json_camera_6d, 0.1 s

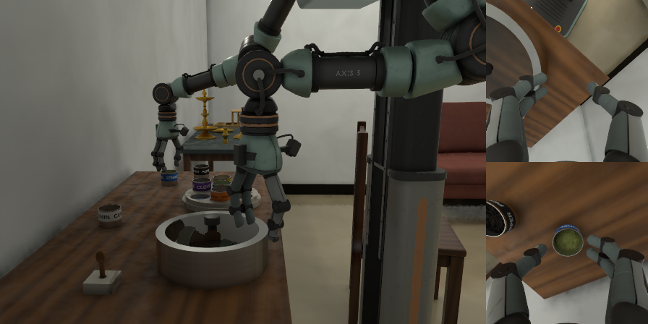R -246 9 1418, 0 98 21, -49 18 -85, 61, tips 0 -40 145, 12 39 146, -12 39 147. L 25 99 683, 0 98 21, 55 18 -82, 61, tips 0 40 145, 12 -39 146, -12 -38 146. Base. Camera 373, -1 -98 -21
{"right": {"position": [-0.246, 0.009, 1.418], "rotation": [0.871, 0.101, -0.481, -0.491, 0.182, -0.852], "gripper": 0.061, "thumb": [0.000, -0.040, 0.145], "index": [0.012, 0.039, 0.146], "middle": [-0.012, 0.039, 0.147]}, "left": {"position": [0.025, 0.099, 0.683], "rotation": [0.837, -0.120, 0.534, 0.548, 0.178, -0.818], "gripper": 0.061, "thumb": [0.000, 0.040, 0.145], "index": [0.012, -0.039, 0.146], "middle": [-0.012, -0.038, 0.146]}, "base": [0.000, 0.000, 0.000]}

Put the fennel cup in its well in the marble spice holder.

{"right": {"position": [-0.247, 0.027, 1.421], "rotation": [0.871, 0.098, -0.482, -0.491, 0.186, -0.851], "gripper": 0.062, "thumb": [0.000, -0.040, 0.145], "index": [0.012, 0.039, 0.146], "middle": [-0.012, 0.039, 0.147]}, "left": {"position": [0.025, 0.099, 0.683], "rotation": [0.837, -0.119, 0.534, 0.548, 0.179, -0.817], "gripper": 0.062, "thumb": [0.000, 0.040, 0.145], "index": [0.012, -0.039, 0.146], "middle": [-0.012, -0.039, 0.146]}, "base": [0.000, 0.000, 0.000]}
